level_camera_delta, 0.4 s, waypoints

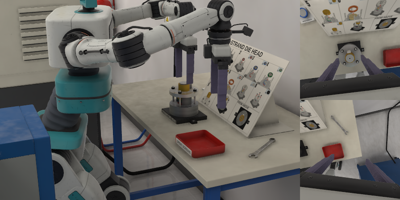R 196 482 1426, 0 100 0, 2 0 -100, 128. L 123 547 1860, 0 100 0, 37 0 -93, 88. Base. Camera 706, -1 32 95, 100 2 0

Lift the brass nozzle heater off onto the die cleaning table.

L500533500500500500472 B500500500
